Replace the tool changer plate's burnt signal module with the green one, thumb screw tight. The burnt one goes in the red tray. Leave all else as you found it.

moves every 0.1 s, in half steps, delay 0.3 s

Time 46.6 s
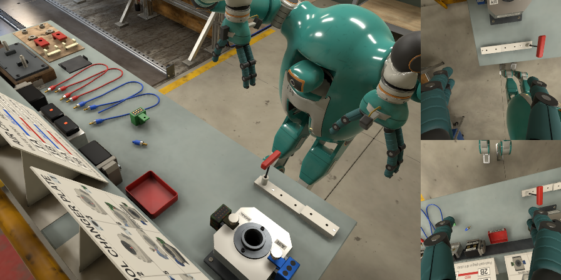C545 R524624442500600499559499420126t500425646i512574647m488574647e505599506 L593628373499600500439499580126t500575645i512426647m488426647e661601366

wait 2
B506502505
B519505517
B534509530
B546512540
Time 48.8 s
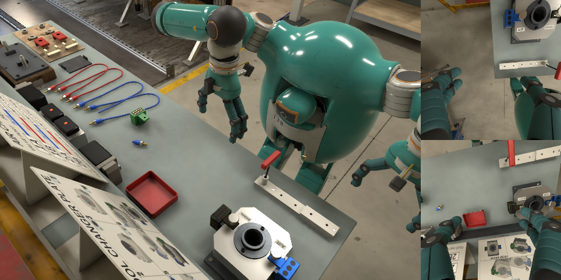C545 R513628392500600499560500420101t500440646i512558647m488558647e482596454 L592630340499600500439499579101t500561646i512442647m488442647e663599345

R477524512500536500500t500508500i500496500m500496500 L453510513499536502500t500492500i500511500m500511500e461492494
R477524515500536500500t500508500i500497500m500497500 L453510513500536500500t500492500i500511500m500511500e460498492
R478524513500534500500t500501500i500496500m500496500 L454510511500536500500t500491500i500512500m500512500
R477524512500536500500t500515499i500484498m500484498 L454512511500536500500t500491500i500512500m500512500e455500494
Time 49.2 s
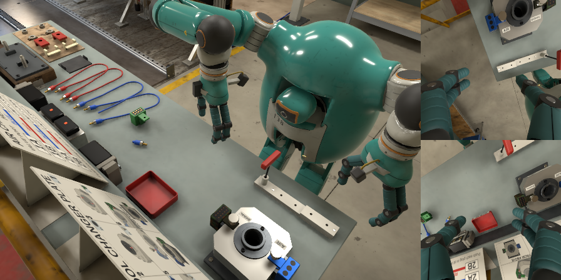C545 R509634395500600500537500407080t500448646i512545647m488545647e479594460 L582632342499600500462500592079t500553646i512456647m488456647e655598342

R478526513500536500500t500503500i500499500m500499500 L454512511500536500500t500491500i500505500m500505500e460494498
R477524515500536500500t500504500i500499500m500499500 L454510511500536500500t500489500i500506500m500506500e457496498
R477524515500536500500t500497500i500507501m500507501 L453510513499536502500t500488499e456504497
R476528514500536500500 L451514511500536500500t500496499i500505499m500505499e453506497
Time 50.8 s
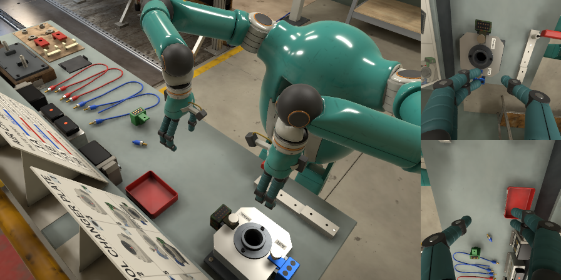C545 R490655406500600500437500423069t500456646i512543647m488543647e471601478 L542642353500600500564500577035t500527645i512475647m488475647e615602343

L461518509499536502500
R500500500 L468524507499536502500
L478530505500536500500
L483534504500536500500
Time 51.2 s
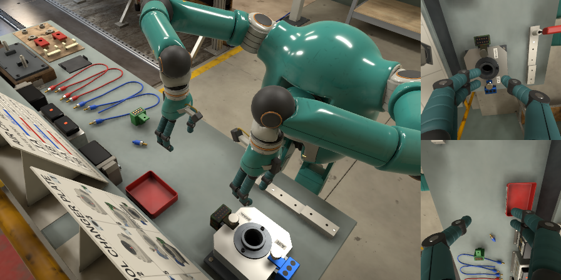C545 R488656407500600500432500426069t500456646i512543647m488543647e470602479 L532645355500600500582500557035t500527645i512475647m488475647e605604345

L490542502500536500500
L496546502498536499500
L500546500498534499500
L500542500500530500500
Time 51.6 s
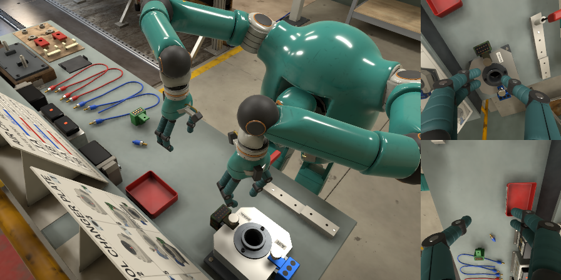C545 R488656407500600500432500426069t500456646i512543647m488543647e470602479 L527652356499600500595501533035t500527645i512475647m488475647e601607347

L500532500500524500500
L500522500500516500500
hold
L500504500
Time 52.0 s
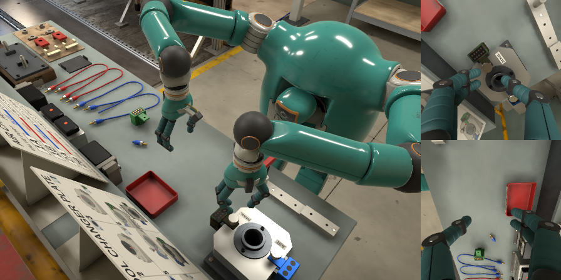C545 R488656407500600500432500426069t500456646i512543647m488543647e470602479 L527661356500600500600500509035t500527645i512475647m488475647e601613346

L500500500500500500500
hold
L498502499
L494520498
L490538499
L492542501501500498500
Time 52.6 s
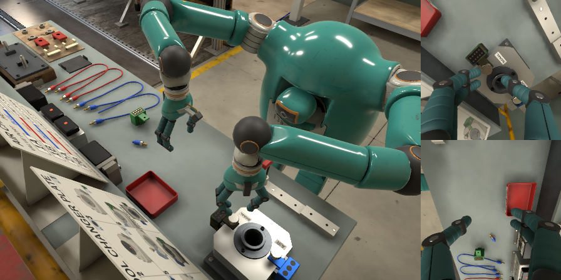C545 R488656407500600500432500426069t500456646i512543647m488543647e470602479 L527663356500600499600500504035t500527645i512475647m488475647e601614345

L493536499
L497532497
L500528500
L499516502
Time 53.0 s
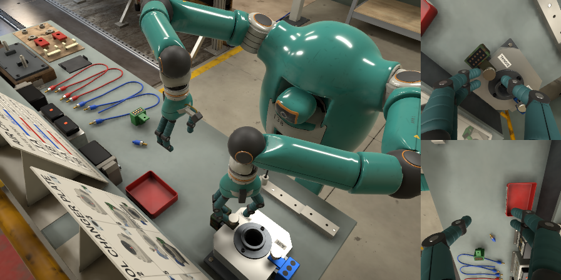C545 R488656407500600500432500426069t500456646i512543647m488543647e470602479 L525670356500600500600500504035t500527645i512475647m488475647e599618346

L500506500
hold
hold
Lt500496500i500505500m500505500
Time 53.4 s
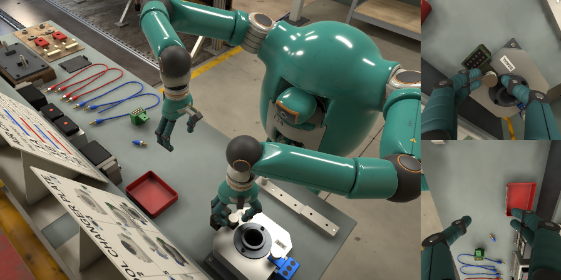C545 R488656407500600500432500426069t500456646i512543647m488543647e470602479 L525675356500600500600500504035t500527645i512475647m488475647e599621346

Lt500495500
Lt500495500i500505500m500505500
Lt500495500i500505500m500505500
Lt500495500i500505500m500505500
Lt500495500i500505500m500505500
Lt500501500i500501500m500506500
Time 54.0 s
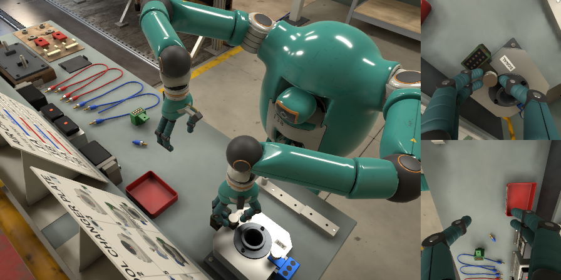C545 R488656407500600500432500426069t500456646i512543647m488543647e470602479 L525675356500600500600500504026t500522645i512479647m488479647e599621346

Lt500494498i500506498m500505498
Lt500482492i500515494m500513494
Lt500472486i500521490m500520490
L500500500500498500500i500520491
L500500500500486500500i500521491m500520491
L500500500499466502500t500473486
L500500500499434502500i500522491m500521491
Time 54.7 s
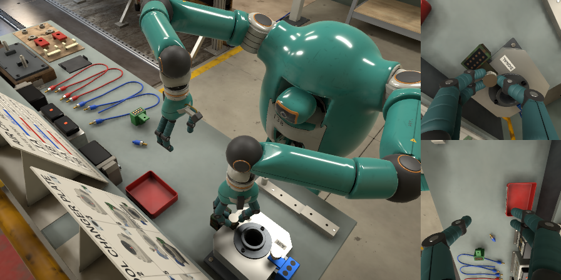C545 R488656407500600500432500426069t500456646i512543647m488543647e470602479 L525675356500600500600500504016t500517645i512484646m488485646e599621346

L500500500499406502500
L498500499502394501500t500472485i500523490m500522490
L498500499500392503500e502492501
L498500499499392502500t500471484
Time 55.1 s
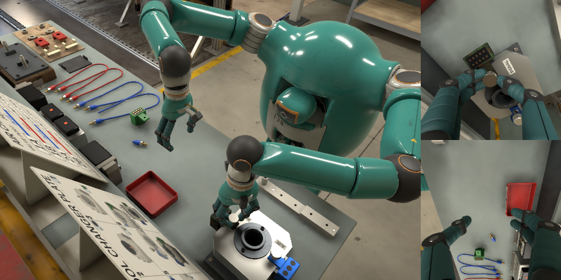C545 R488656407500600500432500426069t500456646i512543647m488543647e470602479 L525675356500600500595500530015t500517645i512484646m488485646e599621346

L500500497499390502500
L500500497499390502500
L500500497499392502500
L501500496499390502500
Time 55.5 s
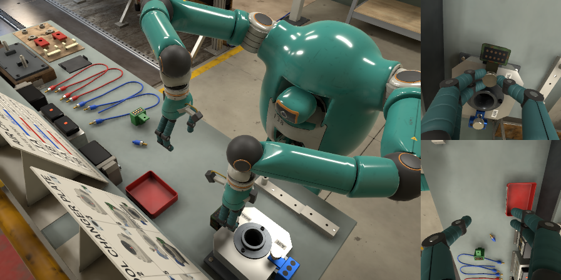C545 R488656407500600500432500426069t500456646i512543647m488543647e471602479 L525675357500600500545500589015t500517645i512484646m488485646e599620346

L503500497499392502500
L503500497499390502500
L503500497499390502500
L503500497500392500500
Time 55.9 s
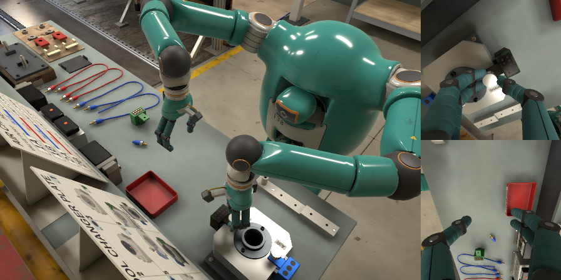C545 R488656407500600500432500426069t500456646i512543647m488543647e471602479 L525675357500600500467500594015t500517645i512484646m488485646e599619346

L504500495500392500500
L504500498499390502500
L504500498499390502500
L504500498500392500500
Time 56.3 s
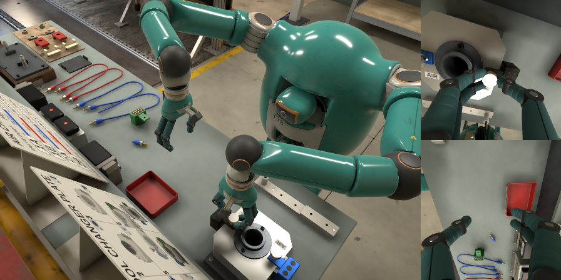C545 R488656407500600500432500426069t500456646i512543647m488543647e471602479 L524675357500600500409500541015t500517645i512484646m488485646e599619346

L506500500500392500500e501490498
L506500500500392500500
L506500499500392500500
L504500501500392500500
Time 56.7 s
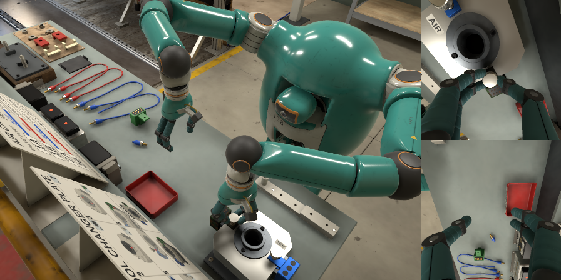C545 R488656407500600500432500426069t500456646i512543647m488543647e471602479 L524675356499600500407500462015t500517645i512484646m488485646e599619346

L504500501499390502500
L504500501499390502500
L503500503500390500500
L503500503500392500500
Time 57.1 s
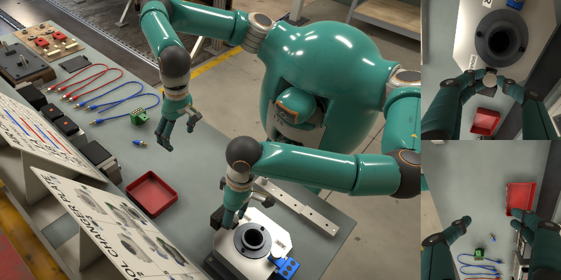C545 R488656407500600500432500426069t500456646i512543647m488543647e470602479 L524675356500600500463500407015t500517645i512484646m488485646e599617346

L503500503500392500500
L503500503499392502500
L502500501499398502500
L502500501500436500500
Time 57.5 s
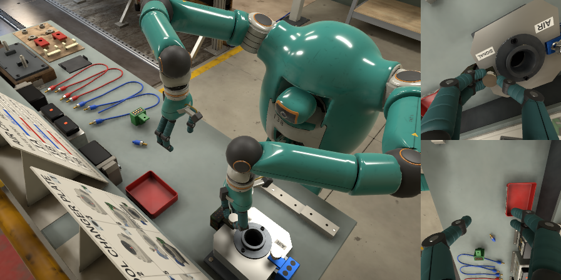C545 R488656407500600500432500426069t500456646i512543647m488543647e470602479 L525675356500600500542500409015t500517645i512484646m488485646e599617346

L502500501500476500500
hold
hold
L499500502500502500500t500478490i500518493m500517493
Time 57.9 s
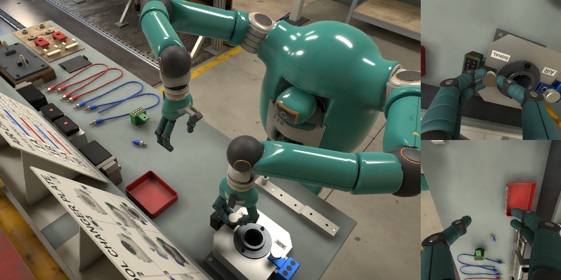C545 R488656407500600500432500426069t500456646i512543647m488543647e470602479 L525675356500600500589500455015t500517645i512484646m488485646e600616346

L499500502500504500500t500492497i500506498m500506498
L502500501500506500500t500501500i500499500m500499500
L502500501501516498500t500502500i500498500m500498500
L500500500501550498500t500503500i500497500m500497500
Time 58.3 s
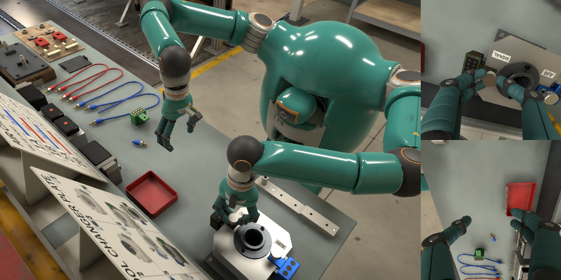C545 R488656407500600500432500426069t500456646i512543647m488543647e470602479 L525675356500600500590500456015t500517645i512484646m488485646e600616346

L499500502500584497500t500503500i500497500m500496500
L500500500498600499500t500503500
L500500500500604500500t500501500i500497500m500497500
L501500498501606498500t500501500
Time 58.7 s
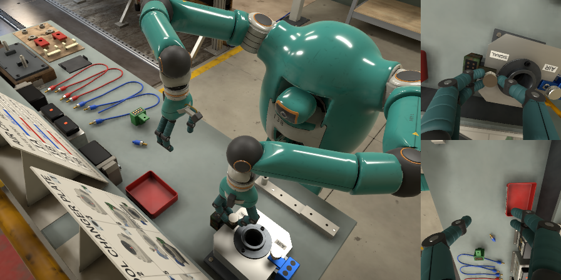C545 R488656407500600500432500426069t500456646i512543647m488543647e470602479 L525675356500600501581500441021t500520645i512481647m488482646e600616346

L500500500501604498500t500501500
L499500502501604498500i500499500m500499500
L500500500500604500500t500501500
L500500500500602500500
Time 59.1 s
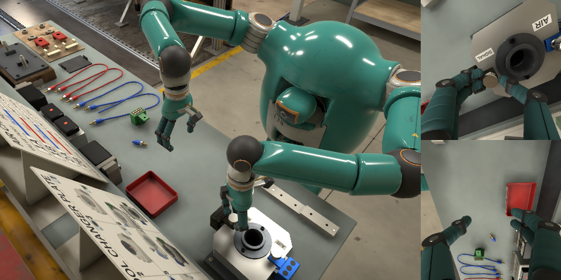C545 R488656407500600500432500426069t500456646i512543647m488543647e470602479 L525675356500600500517500402027t500523645i512478647m488478646e599617346

L500500500501604498500
L500500500500604497500
L500500500498604499500
L500500500500604500500
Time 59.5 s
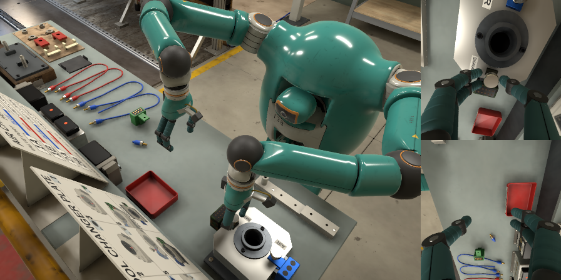C545 R488656407500600500432500426069t500456646i512543647m488543647e470602479 L525675356500600500444500417029t500524645i512477647m488477647e600618346

L500500500501604498500
L500500500501604498500
L500500500501606498500
L500500500501604498500
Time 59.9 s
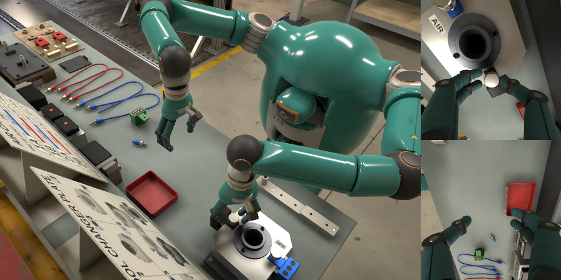C545 R488656407500600500432500426069t500456646i512543647m488543647e470602479 L525675356500600500402500481029t500524645i512477647m488477647e599619346

L500500500500604500500
L500500500500604500500
L500500500500604497500
L500500500500604497500
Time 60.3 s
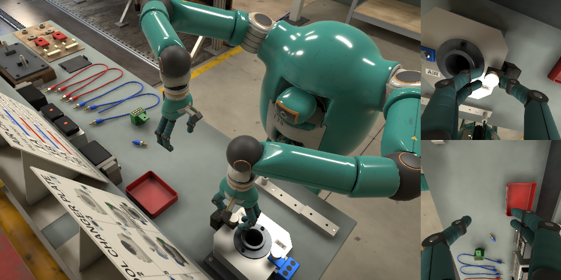C545 R488656407500600500432500426069t500456646i512543647m488543647e470602479 L525675356500600501416500555029t500524645i512477647m488477647e599619346

L500500500501602498500
L500500500501604498500
L500500500501604498500
L500500500501604498500
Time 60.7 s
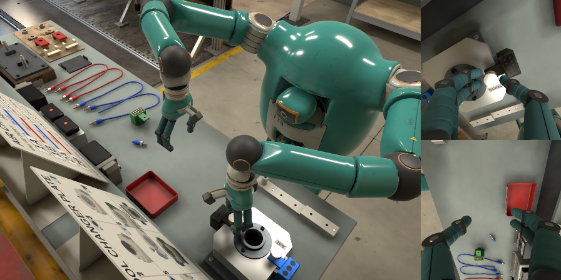C545 R488656407500600500432500426069t500456646i512543647m488543647e470602479 L525675356500600500479500598029t500524645i512477647m488477647e599620346

L500500500501604498500
L500500500500604500500
L500500500500596500500
L500500500501562498500
